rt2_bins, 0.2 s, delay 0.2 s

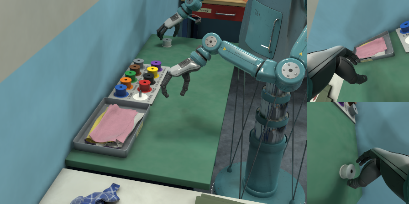R 248 -622 57, 2 -40 -91, 100 6 0, 64, tips 15 7 124, 21 86 126, 4 86 125. L 554 109 148, 13 0 -99, -99 5 -13, 50, tips 15 -15 124, 21 -79 125, 4 -79 125. Base. Camera 1188 1389 917, -34 -80 -49, -92 38 2

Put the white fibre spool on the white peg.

0 128 128 120 128 128 128 83 128 128 128 128 128 128 128 128 128 128 128 128 128 128 128 122 128 128 128 128 128 128 128 128 128 128 128 128
